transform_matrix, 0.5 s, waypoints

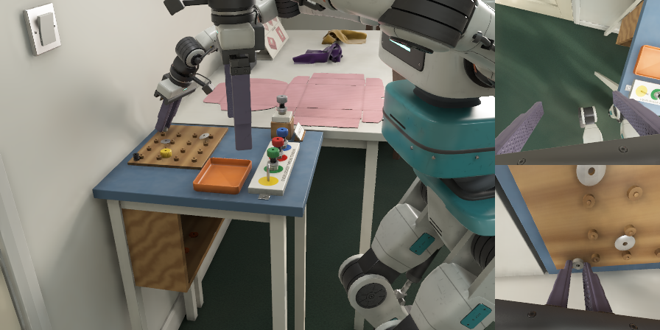R 649 -455 26, 38 -30 -88, 61 79 0, 20. L 481 166 258, 0 0 -100, 0 -100 0, 128. Base. Camera 544 917 561, -9 -89 -45, -99 12 -4
right matrix: -0.691 0.614 0.383 0.649 0.538 0.790 -0.295 -0.455 -0.483 0.002 -0.875 0.026; gripper: 0.020
left matrix: 1.000 0.000 -0.001 0.481 0.000 -1.000 0.000 0.166 -0.001 0.000 -1.000 0.258; gripper: 0.128
base: 0.000 0.000 0.000

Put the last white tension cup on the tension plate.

right matrix: -0.700 0.604 0.381 0.630 0.530 0.797 -0.290 -0.426 -0.479 -0.001 -0.878 0.066; gripper: 0.014
